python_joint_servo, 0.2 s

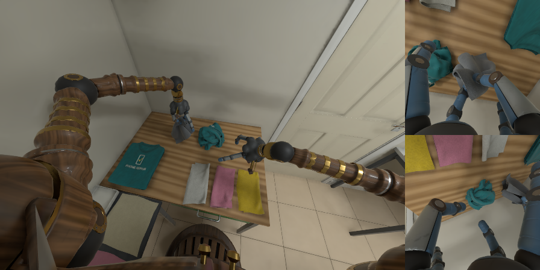R joints 65 76 -111 134 37 -52 43, 604 -116 1024, 51 42 -75, 57 49 66, 50, tips 0 -35 179, 146 0 158, 0 35 179, -144 0 160. L joints 42 93 -108 84 95 -72 6, 773 286 1016, 1 0 -100, -82 57 0, 5, tips 0 14 179, 115 0 177, 0 -11 180, -116 0 177. Torso joints 434. Base. Head 11 49. Camera 115 14 1676, 64 12 -76, 18 -98 0
right.servo_j([1.136, 1.327, -1.942, 2.344, 0.648, -0.909, 0.755])
right.gripper.move(0.050)
right.move_thumb(0.000, -0.035, 0.179)
right.move_index(0.146, 0.000, 0.158)
right.move_middle(0.000, 0.035, 0.179)
right.move_ring(-0.144, 0.000, 0.160)
left.servo_j([0.732, 1.630, -1.892, 1.466, 1.659, -1.252, 0.104])
left.gripper.move(0.005)
left.move_thumb(0.000, 0.014, 0.179)
left.move_index(0.115, 0.000, 0.177)
left.move_middle(0.000, -0.011, 0.180)
left.move_ring(-0.116, 0.000, 0.177)
torso.move(0.434)
base.move(0.000, 0.000, 0.000)
head.move(0.184, 0.855)

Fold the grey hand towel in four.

right.servo_j([1.162, 1.348, -1.977, 2.353, 0.594, -0.821, 0.663])
right.move_thumb(0.000, -0.034, 0.179)
right.move_index(0.146, 0.000, 0.157)
right.move_ring(-0.147, 0.000, 0.157)
left.servo_j([0.740, 1.672, -1.861, 1.488, 1.695, -1.288, 0.108])
left.gripper.move(0.000)
left.move_thumb(0.000, -0.001, 0.170)
left.move_middle(0.000, 0.014, 0.165)
left.move_ring(-0.115, 0.000, 0.177)
torso.move(0.433)
